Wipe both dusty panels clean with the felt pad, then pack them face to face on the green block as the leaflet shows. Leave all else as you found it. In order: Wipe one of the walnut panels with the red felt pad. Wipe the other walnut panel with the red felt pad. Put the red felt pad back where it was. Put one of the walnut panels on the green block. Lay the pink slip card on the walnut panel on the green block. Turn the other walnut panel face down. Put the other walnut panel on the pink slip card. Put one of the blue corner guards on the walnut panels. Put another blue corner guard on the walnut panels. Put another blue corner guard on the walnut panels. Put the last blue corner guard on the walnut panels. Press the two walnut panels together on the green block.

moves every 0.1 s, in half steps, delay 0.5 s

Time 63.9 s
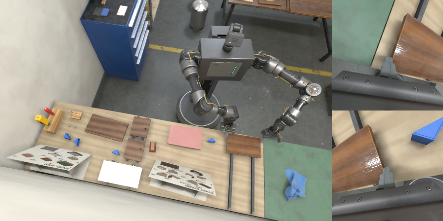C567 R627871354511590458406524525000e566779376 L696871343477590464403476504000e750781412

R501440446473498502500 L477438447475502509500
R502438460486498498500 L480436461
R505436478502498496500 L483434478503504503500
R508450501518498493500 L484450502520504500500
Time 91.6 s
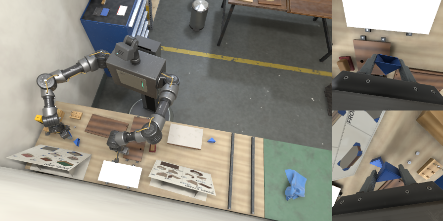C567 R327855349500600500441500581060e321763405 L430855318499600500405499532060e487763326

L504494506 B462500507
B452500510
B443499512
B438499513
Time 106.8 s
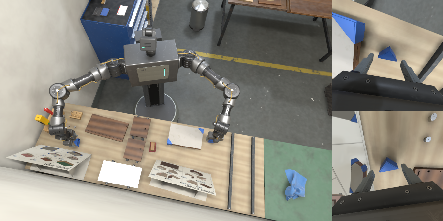C567 R333868340500600500500500600076e337774396 L597868346499600500599501490076e612776400

R501546498 L501546498
R500530500 L500530500
R501512503498500499477e497512503 L499512502498498499477
R501504503e497508507 L500504500
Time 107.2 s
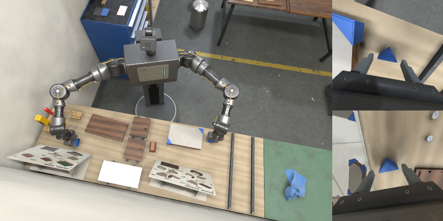C567 R334871340500600500500500600076e337775396 L597871346499600500599501490076e612777400

R499502502e497506501 L500502500500500500500
hold
L500502500
hold
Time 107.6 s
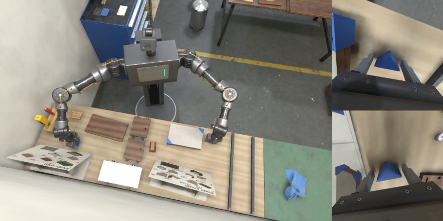C567 R334880340500600501501499600076e339779393 L597880345499600500599501490076e611783399

hold
hold
hold
R500478500 L500470500
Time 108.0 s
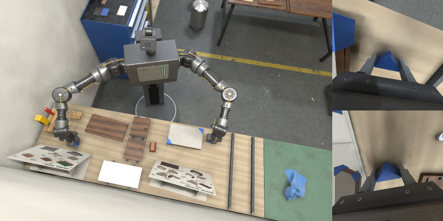C567 R334880340500600500501500600060e339780394 L597880345500600500600500490060e611784399

R503452499 L500440500
R512436503 L500428500e509450504
R528436506 L499436502
R556454507 L500460500
R581476509
R594490510502500501500
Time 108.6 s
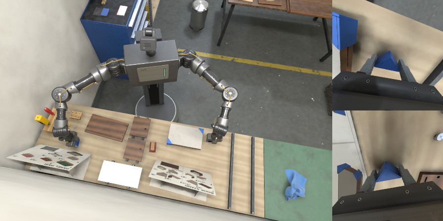C567 R334877340500600500501500600060e338780394 L597876345500600499600500490060e611782399

R589496510
R576500511
R559500510e507492488
R533500505
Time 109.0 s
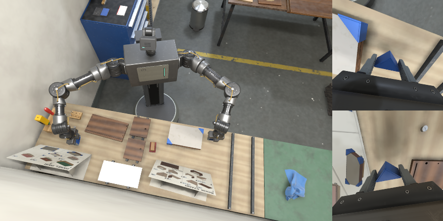C567 R345865342500600499501501600060e336775398 L597865345500600500600500490060e612774400

hold
R502500501
hold
B501500501
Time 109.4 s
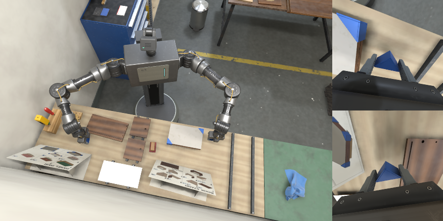C567 R360865344499600500501500600060e337775396 L597865345500600500600500490060e612774400

B507500511
B518500527
R505500493 L505504498 B529501541
B536501547
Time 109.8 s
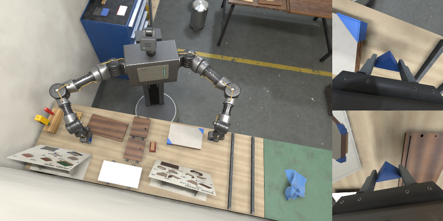C567 R363865344500600500501500600060e338774395 L597865345500600500600500490060e612774400

L506506496 B538501549
R500500500 B533501544
B525500535
B513500516
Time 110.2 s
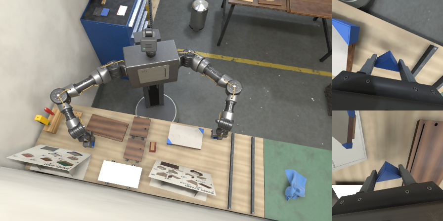C567 R373864332501600500494500600060e343774384 L607864350500600499600500497060e617774404

R492498508 L495494502
hold
hold
hold
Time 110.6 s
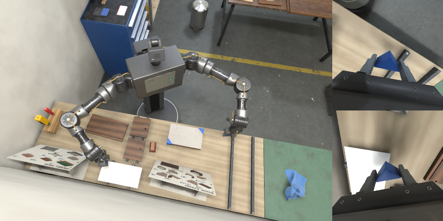C567 R402865301500600501478499598060e364774348 L630866355499600500599501513060e631774412

hold
hold
hold
hold
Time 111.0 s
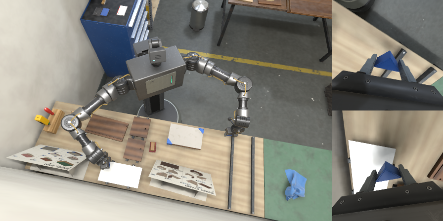C567 R402865300500600500478500597060e367774343 L630864355500600500599500514060e632774412

hold
R504498502500496500500 L500500500500502500500
R517496512500480500500 L493500495500512500500
R532496522500460500500 L484498491500522500500
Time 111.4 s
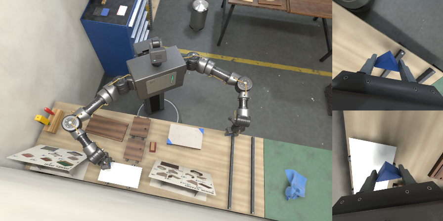C567 R404865299500600500477500597060e368774342 L632865356499600500599501515060e633774413

R541496531500446500500 L479496489500528500500
R547494533500438500500 L478496486500530500500
R550494535500436500500 L476496485500532500500
R550494535501436498500 L476496485500534500500
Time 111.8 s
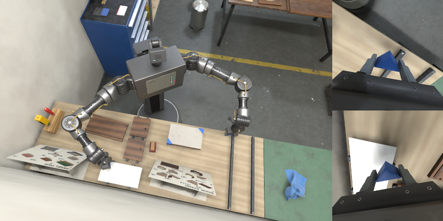C567 R404865299500600500474500597060e368774342 L631865356500600500599500513060e633774413

R548494536501436498500e519490486 L476498485500536500500
R546494535500438500500e520486485 L473498486500536500500
R549492534500438500500 L473496486500536500500
R550492535502436501500 L474494485500536500500
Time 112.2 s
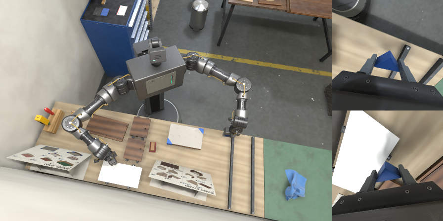C567 R413863306500600500437500578060e369773341 L627864353500600500600500492060e631773410

R549494534500436500500 L474496485500536500500e483486480
R548496536501438498500 L474498485500534500500
R548494536501438498500 L474496485500534500500
R548494536500436500500 L474496485500536500500
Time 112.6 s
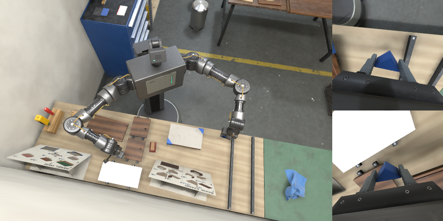C567 R424862314500600500408500540060e372771338 L621864350500600500594500465060e628772406

R549494534500438500500 L474496485500536500500
R550494535500436500500 L476498485500536500500
R549492534500436500500 L476496485500536500500
R549494534502438501500e555488473 L474494485500534500500
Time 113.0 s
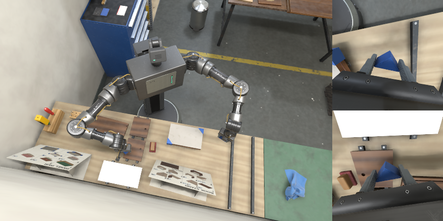C567 R435861323500600500401500487060e380769332 L615863345500600500579500439060e624769401

R548494536503438499500e558490477 L474494485500534500500
R548494536501436498500e557488479 L474496485500536500500
R549494534501438498500e563474479 L476496485500536500500
R549496534500438500500e572474479 L473496486500536500500
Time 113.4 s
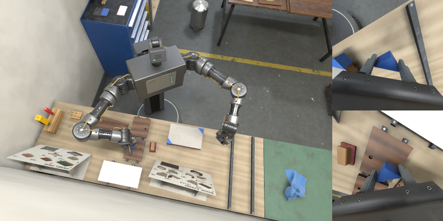C567 R445860330500600499415499447060e388768328 L610862342500600500562500422060e621768398

R548496536500436500500e575486482 L474496485499536502500
R550498537500436500500 L474498485500534500500
R549498534500436500500 L474496485498534499500
R549500534500438500500 L474496485498536499500
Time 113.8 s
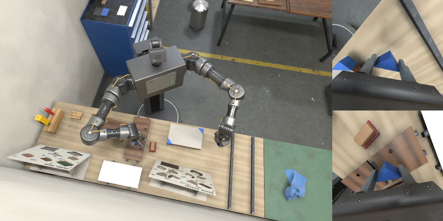C567 R456858338500600500454500411060e404764322 L604861338500600500536501407060e616767393

R548500536501438498500 L474496485500536500500e476486485
R550500537501436498500 L473496486500536500500
R550498535500436500500e577496498 L474494485500536500500
R549500534500438500500e577496503 L476496485500536500500
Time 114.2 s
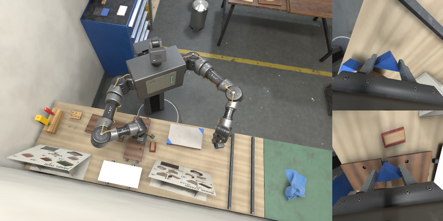C567 R466858345500600500496500400060e416762319 L599861335500600500513500401060e612765390

R549500534500438500500 L474496485500534500500
R548500536500436500500 L474496485500534500500
R548500536500436500500 L474496485500536500500
R549500534501438498500 L473496486500536500500e481508488
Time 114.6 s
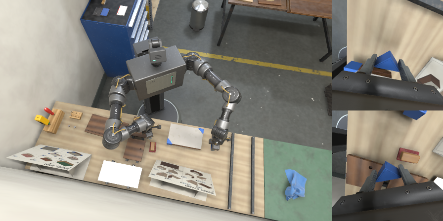C567 R476858353500600500543500409060e432763318 L593860332500600500486500401060e607763387

R550498535501436498500e568494518 L473496486500536500500e479504489
R549498534500436500500e576474526 L476498485500534500500e474500489
R548500536500438500500e571476528 L476496485500534500500
R548500536500438500500e564492528 L475498487500534500500
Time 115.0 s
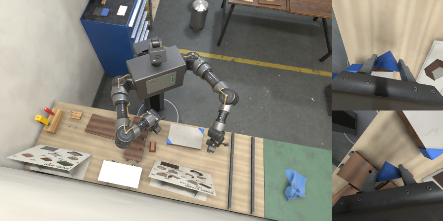C567 R486858361500600500580500439060e449763319 L588859328500600500460500408060e602762383

R548500536500438500500e561500526 L477504488500530500500e482512490
R549500534500436500500 L481514489500524500500
R549500534500436500500 L485526494500518500500
R547504533500440500500 L491532496500514500500
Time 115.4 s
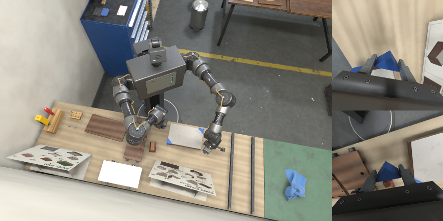C567 R497858369500600500599500483060e464761324 L583858325500600500437500422060e597762380

R535526524500454500500 L492532499497508501500
R523550512501472498500 L494530499498504499500
R512558503501486498500 L496532500500502500500
R503552497 L497528501
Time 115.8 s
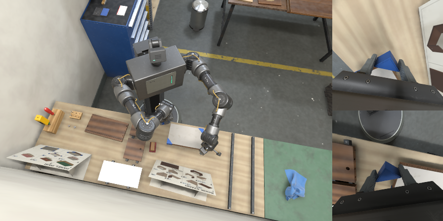C567 R507858377500600500595500530060e478760330 L578860322500600501422500437060e592764377

R501532498 L499518502
hold
hold
hold
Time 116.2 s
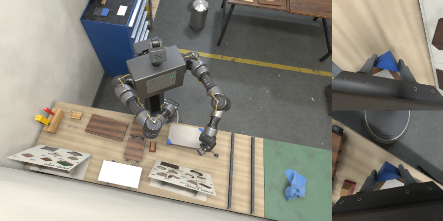C567 R514865381500600500582500557060e486766335 L576867322500600500419500442060e590768376

R498500499
L500500500
hold
L502500501
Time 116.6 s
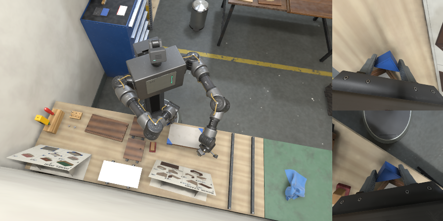C567 R514871381500600500582500558060e487773335 L576871322500600500419500442060e590771376

hold
R498500499
hold
hold
R504500495 L495500507
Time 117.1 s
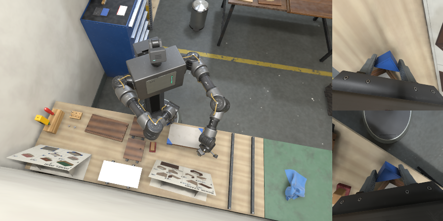C567 R514871381500600500582500558060e487773335 L576871322500600500419500442060e590771376

R509500489 L490500513
R511500485 L489500515
R510500482 L489498515
L493498510
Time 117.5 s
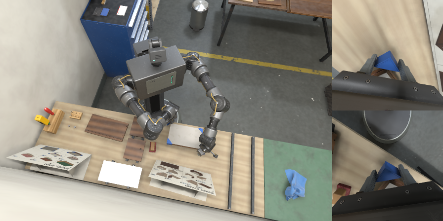C567 R514871381500600500582500558060e487773334 L576871322500600500419500442060e590771376

R502498496
hold
hold
hold
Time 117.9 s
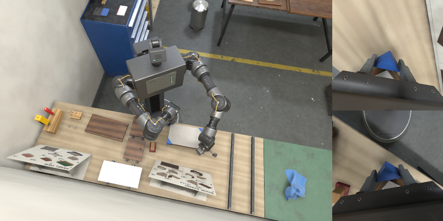C567 R516871378500600500582500558060e486772334 L575871325500600500419500442060e592771377

hold
R499500502
R501500503
hold
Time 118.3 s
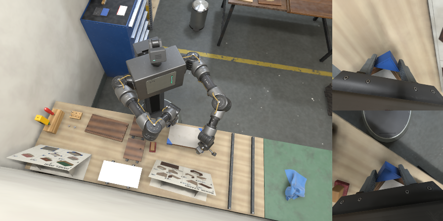C567 R516871377500600500582500558060e486772333 L574871326500600500419500442060e592770377

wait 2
R506500492 L493500510
R512500481 L488500519
R513500480 L487500520
R512500483 L488500517
R510500487 L488500512
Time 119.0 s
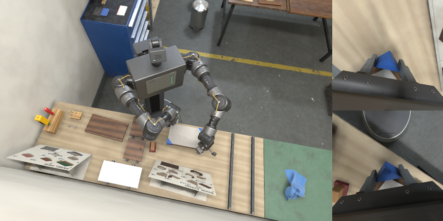C567 R517871378500600500582500558060e486772334 L574871326500600500419500442060e592770377

R507500488 L491500511
R505498493
L494500504
L494500504
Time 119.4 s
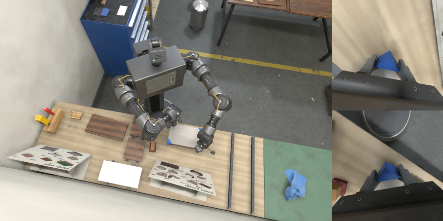C567 R519871374500600500582500558060e485772333 L572871329500600500419500442060e594770378

hold
R506498496498500499510 L494500504502500501510
R503500499498500499506 L497500503502500501506
R500500500498500499516 L503500499500500500512
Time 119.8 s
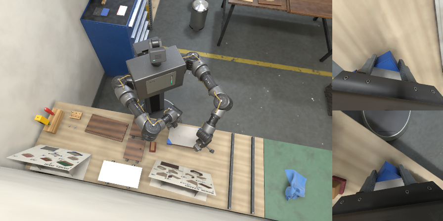C567 R520871373500600501582500558060e485772333 L571871330500600500419500442060e595770378

hold
R499500502
hold
R499494502 L500494500
R499472502 L500472500
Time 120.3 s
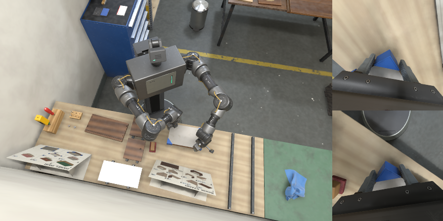C567 R520871373500600500582500557069e485772333 L571871331500600500418500442066e595770378

R500450500e495452502 L500450500
R500442500 L499440502
R497446501 L499444502
R499466502 L500466500
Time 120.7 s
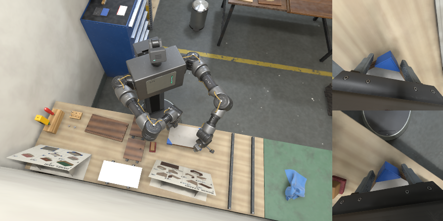C567 R520871373500600500582500557076e485772333 L571871330500600500419500442076e595770378

R500490500
hold
hold
R481480514500500500504 L501478529500500500505
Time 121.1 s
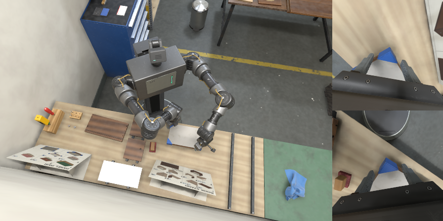C567 R520859373500600499582500558076e483762333 L571859330500600500419500442076e596762380

R461456531500500500510 L502456557500500500510e539456532
R447440543 L503440575
R442436545500500500504 L503436584500500500504
R447444538 L504442576
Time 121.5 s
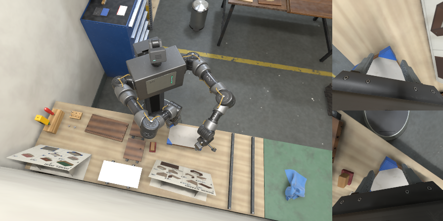C567 R520858373500600500582500557076e483760333 L571858330500600500419500442076e596761380

R457456529 L504456561
R474474515 L503476534
L502492512
hold
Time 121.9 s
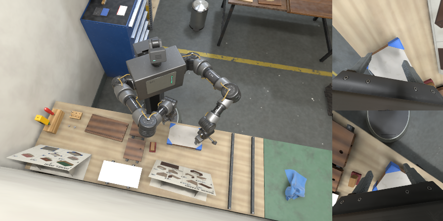C567 R511848379501600500582500558090e481754334 L571848342500600500419500442090e603753386

L499500497502500501500
hold
hold
hold
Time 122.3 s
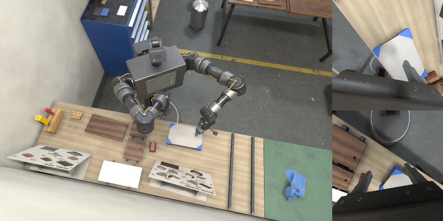C567 R503840384501600500582500557090e478744336 L572840353500600499419500442090e610746394

hold
hold
hold
hold
